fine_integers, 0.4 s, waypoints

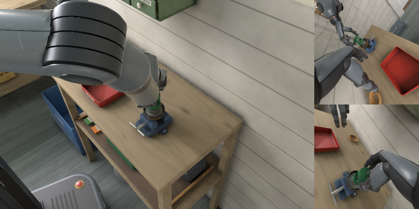R 518 -103 156, -1 1 -100, 65 76 0, 52, tips 17 12 124, 27 81 125, 6 81 124, -13 41 66. L 445 152 168, 33 7 -94, -20 98 1, 88, tips 17 5 124, 28 -99 125, 6 -99 125, -13 -40 67. Base. Camera 283 -704 788, 26 63 -73, 91 -42 -4
51788,-10295,15590,-10893,-29387,-59,5185,1686,1230,12363,2662,8059,12452,560,8072,12430,-1315,4065,6615,44492,15181,16785,-2754,27891,548,8793,1698,549,12384,2834,-9873,12461,560,-9916,12478,-1307,-3992,6694,0,0,0

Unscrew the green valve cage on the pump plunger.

51804,-10327,15558,-22773,-21644,-20,5170,1713,1209,12362,2629,8009,12454,560,8086,12430,-1314,4046,6689,44508,15273,16783,-2753,27889,536,8773,1707,581,12377,2837,-9817,12500,560,-9875,12506,-1308,-3991,6722,2,-1,2
